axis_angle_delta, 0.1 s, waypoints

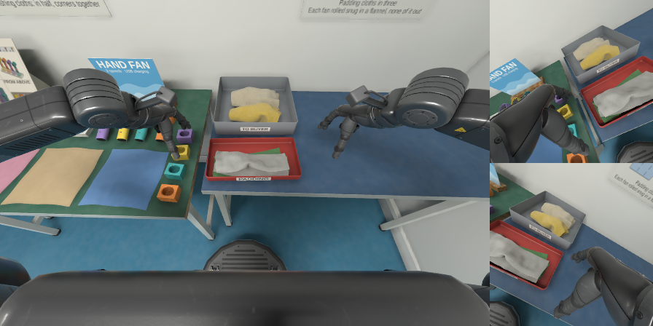R 403 -240 1003, -9 21 -97, 100 0 -9, 96, tips 15 -12 123, 24 104 125, 7 106 126, -10 40 66, -22 40 59. L 402 181 1003, -8 -21 -97, -100 -1 9, 96, tips 15 12 123, 24 -105 124, 7 -106 126, -10 -40 66, -21 -39 59. Base. Head 0 55. Camera 80 0 1377, 54 0 -84, 0 -100 0

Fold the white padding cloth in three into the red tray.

done
